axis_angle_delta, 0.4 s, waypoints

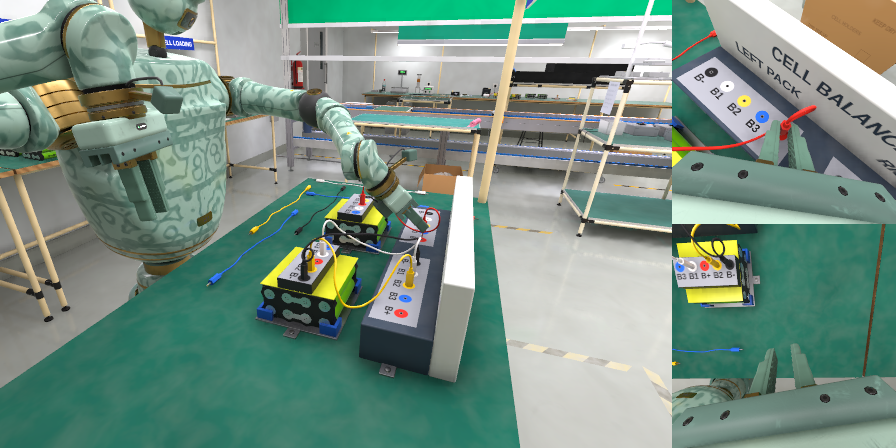R 370 -348 249, 15 3 -99, 19 -98 0, 21. L 700 50 110, 60 35 -72, 50 -86 -1, 13. Base. Camera 752 -695 431, -29 86 -41, 95 32 1

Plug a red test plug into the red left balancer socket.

right position: 0.0 0.0 0.0
left position: 0.1 0.0 -1.4; gripper: 0.0
